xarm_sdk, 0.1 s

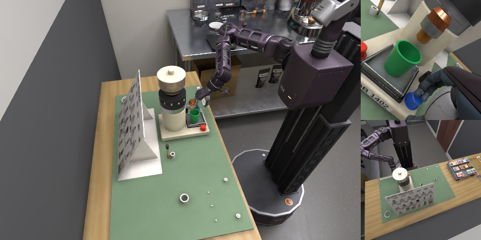R 447 -171 872, 2 0 -100, 100 -1 2, 29, tips 13 18 104, 19 59 104, 5 60 104, -8 34 55, -18 33 50. Base. Camera 691 644 1665, -11 -68 -73, -98 18 -2
arm.set_servo_cartesian([447.5, -170.9, 872.3, 178.6, 0.2, 89.4])
arm.set_gripper_position(308)
arm.move_thumb(12.8, 17.5, 104.3)
arm.move_index(19.4, 59.2, 104.0)
arm.move_middle(5.2, 59.5, 104.1)
arm.move_ring(-8.1, 33.6, 55.3)
arm.move_little(-17.6, 32.6, 50.3)
base.move(0.0, 0.0, 0.0)

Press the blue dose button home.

arm.set_servo_cartesian([444.2, -171.3, 855.5, 179.7, 0.2, 89.4])
arm.set_gripper_position(322)
arm.move_thumb(13.0, 17.0, 104.3)
arm.move_index(19.5, 60.3, 104.6)
arm.move_middle(5.4, 61.7, 105.8)
arm.move_little(-17.4, 32.6, 50.4)
base.move(0.0, -0.2, 0.0)
